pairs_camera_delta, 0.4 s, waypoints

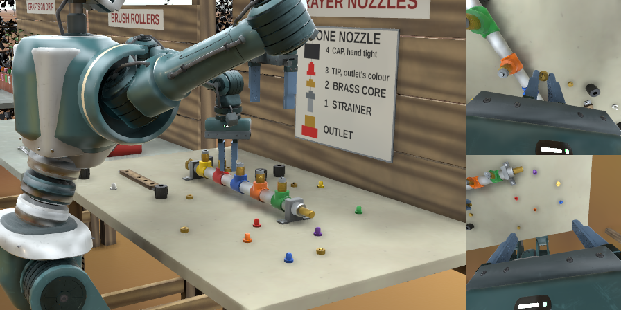R 78 -113 1387, 0 98 21, 53 18 -83, 110. L -11 28 1726, 0 98 21, -99 -2 11, 18. Base. Camera 499, 0 -98 -21

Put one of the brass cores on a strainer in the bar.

R: position x=+0 y=+0 z=+0 | L: position x=+27 y=-41 z=+71 rotation rx=+0.3 ry=+0.0 rz=-0.1 grip=-17 | base forward=+0 left=+0 turn_left=+0.0
